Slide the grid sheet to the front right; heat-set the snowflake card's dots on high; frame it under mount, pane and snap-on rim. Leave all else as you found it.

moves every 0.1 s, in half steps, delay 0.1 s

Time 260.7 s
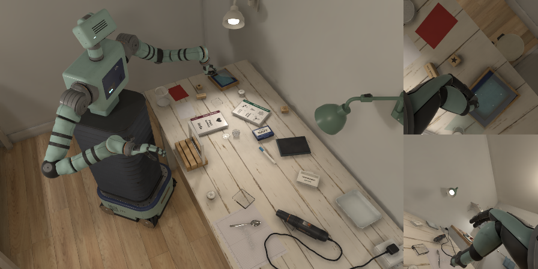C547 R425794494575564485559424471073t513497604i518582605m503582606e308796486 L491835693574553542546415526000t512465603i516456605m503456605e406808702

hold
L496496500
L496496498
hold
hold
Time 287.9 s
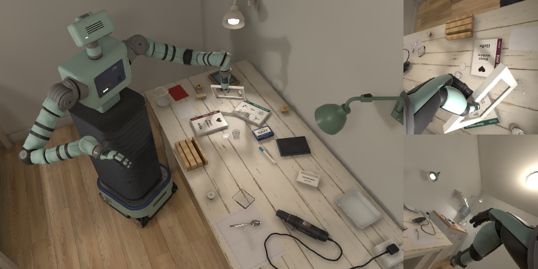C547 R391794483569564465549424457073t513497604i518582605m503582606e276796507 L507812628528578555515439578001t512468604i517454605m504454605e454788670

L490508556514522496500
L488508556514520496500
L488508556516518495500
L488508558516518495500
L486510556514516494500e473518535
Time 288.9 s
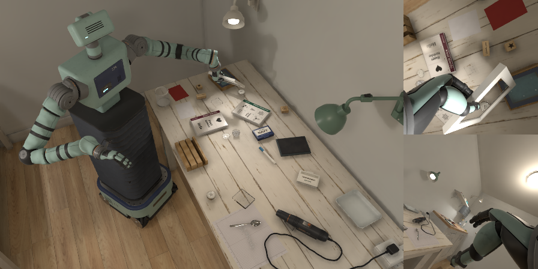C547 R391794483569564465549424457073t513497604i518582605m503582606e276796506 L500819661559554560528417547001t512468604i517454605m504454605e436796694

L476518571520520487500e433526542
L475518573520518487500e430516548
L475518575520518487500e428504552
L475518575523520485500
L475518573523520485500
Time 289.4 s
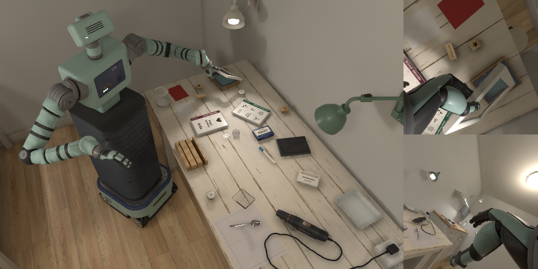C547 R391794483569564465549424457073t513497604i518582605m503582606e276796506 L494824681576534555524406525001t512468604i517454605m504454605e416799708

L478522567518518489500
L484524555514514490500
L495528538510510492500
L501532522506504496500
L504528510
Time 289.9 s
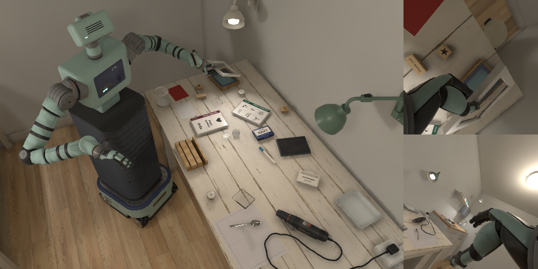C547 R391794483569564465549424457073t513497604i518582605m503582606e276796506 L492832695585521549518402510001t512468604i517454605m504454605e403795716

L504518504
hold
L498500500
hold
hold
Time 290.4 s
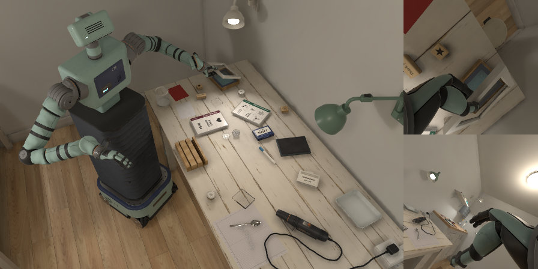C547 R391794483569564465549424457073t513497604i518582605m503582606e276796506 L493835695585521549518402510001t512468604i517454605m504454605e403796715

hold
L500496500
hold
L500496498
hold
L500496498
hold
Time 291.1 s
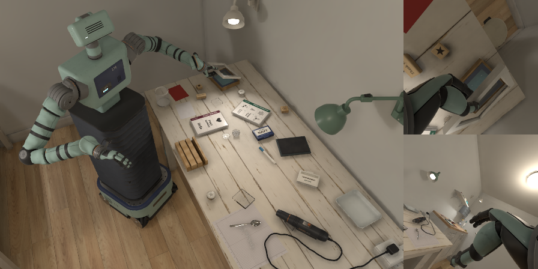C547 R391794483569564465549424457073t513497604i518582605m503582606e276796506 L493835695585521549518402510001t512468604i517454605m504454605e404796715

L498496500
L498498502500502498500
L498504506500502492500
L496510508500504486500
L494516510499508482500
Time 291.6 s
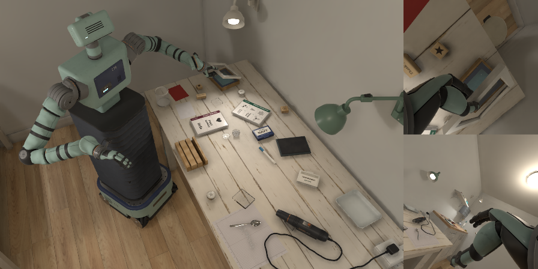C547 R391794483569564465549424457073t513497604i518582605m503582606e276796506 L493836695586517548514402510001t512469604i517454605m504454605e401796716

L496522512499508482500
L496522508500504488500
L496520502
L500516498e496512492
L502510496e498512490
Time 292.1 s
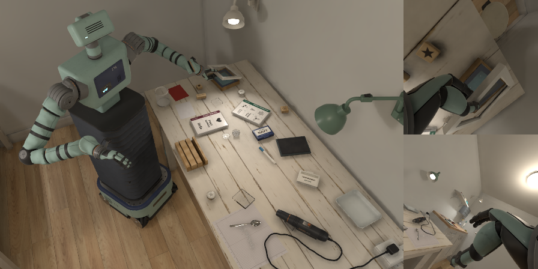C547 R391794483569564465549424457073t513497604i518582605m503582606e276796506 L493842697589508545504401510001t512468604i517454605m504455605e397799715

L502504492
L504500490
L502502492504500502500
L500504492510500506500
L498504494510500506500
